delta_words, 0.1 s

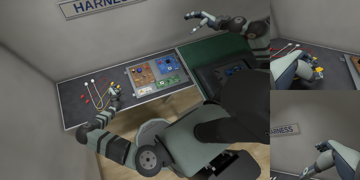R 277 528 550, -87 48 -12, -19 -9 98, 81, tips 13 -10 103, 18 89 104, 3 90 105, -11 90 102. L -122 959 380, 41 61 67, 87 -3 -50, 19, tips 12 -17 104, 12 -61 105, 5 -37 62, -8 -34 56. Base. Camera 985, 1 94 35, 100 -1 0

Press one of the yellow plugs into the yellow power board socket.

R right 0 tipaway 0 L left 1 near 1t500500500i500500500m500500500r501500500 B500500500
